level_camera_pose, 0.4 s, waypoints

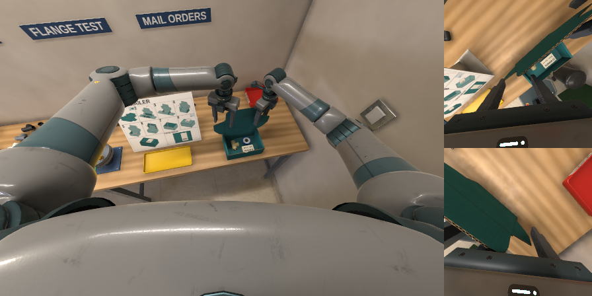R 217 672 525, 0 100 0, 70 0 71, 73. L 8 608 457, 1 100 1, 93 0 -36, 72. Base. Head 1 63. Camera 832, 0 89 45, 100 0 0
R554668381500600500570500571073 L502652364501600501593500464072 B500500500 E500500

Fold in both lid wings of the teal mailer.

R554669381500600500570500571073 L500669370500600500593500463072
